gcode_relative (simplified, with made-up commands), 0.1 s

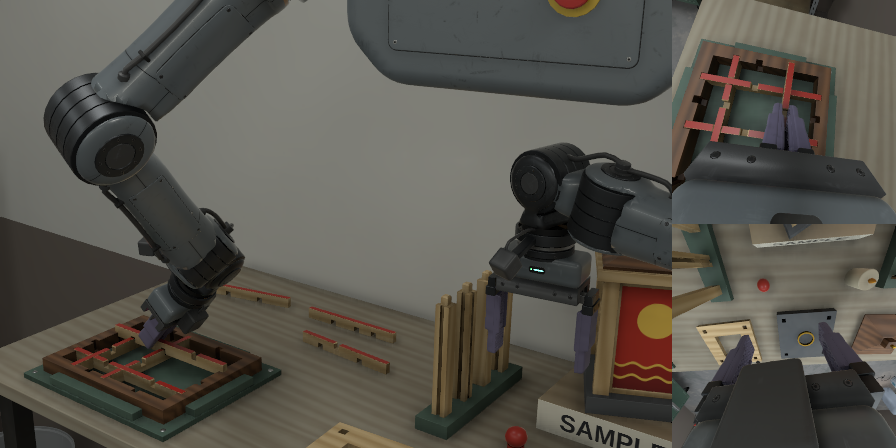R 121 17 178, 0 0 -100, 0 -100 0, 94. L 136 626 45, 7 65 -76, 99 -11 0, 8. Base. Camera -860 -285 660, 82 48 -31, 51 -86 0

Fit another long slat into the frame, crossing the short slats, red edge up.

T2 G91 G1 X0.0 Y0.0 Z-1.6 A0.0 B0.0 C0.0 S0.3
